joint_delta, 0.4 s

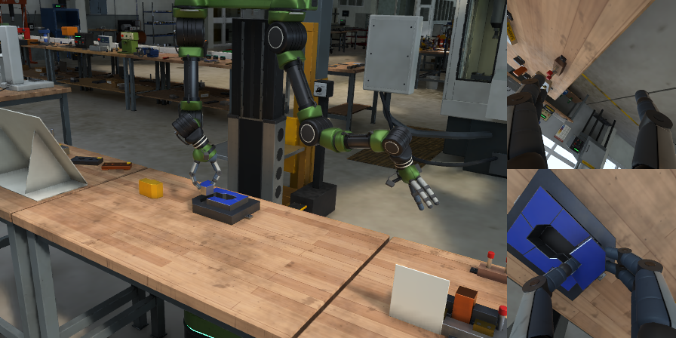R joints -31 0 107 41 -101 85, 395 56 995, 17 12 -98, 67 -74 2, 31, tips 0 -24 145, 12 26 146, -12 24 146. L joints 70 22 80 -27 -95 -35, 246 825 1026, 19 62 -77, -83 -32 -46, 126, tips 0 75 145, 12 -74 147, -12 -74 147. Torso joints 783. Base. Camera 1803 992 1621, -84 -44 -32, -47 88 2

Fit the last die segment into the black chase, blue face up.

R489500497484507503485t500525490i500477493m500477491 B500500500
